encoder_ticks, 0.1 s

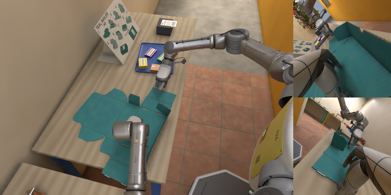R joints 54 55 -61 73 129 -67 -86, 636 -269 27, -2 23 -97, -10 97 23, 28, tips 15 20 122, 17 82 123, 7 47 80, -11 43 71. L joints 43 34 -51 100 63 -61 -24, 622 44 17, 12 1 -99, -15 99 -1, 51, tips 11 -4 133, 13 -96 135, 7 -47 79, -11 -43 70. Torso joints 710. Base. Camera 283 445 957, 34 -52 -78, -86 -52 -3
2665,2677,1353,2875,3519,1288,1071,28,15,20,122,17,82,123,7,47,80,-11,43,71,2543,2434,1464,3188,2768,1358,1772,51,11,-4,133,13,-96,135,7,-47,79,-11,-43,70,710,0,0,2048

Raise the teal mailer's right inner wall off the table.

2668,2672,1353,2867,3518,1284,1070,28,15,20,122,16,82,123,7,47,80,-11,43,71,2539,2428,1455,3169,2775,1361,1756,48,11,-7,134,16,-95,136,7,-47,79,-11,-44,69,709,0,0,2048
